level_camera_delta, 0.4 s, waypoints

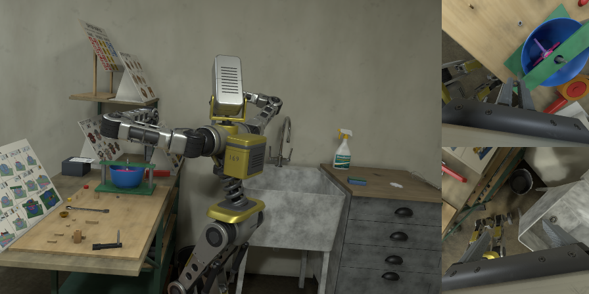R 18 283 1916, 0 100 0, 56 0 83, 110. L -305 399 1548, 0 100 -1, -55 1 83, 12. Base. Camera 580, 2 20 98, 100 -9 0

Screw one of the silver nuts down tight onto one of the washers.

R500500500500500500500 L527502541501500500488 B500500500
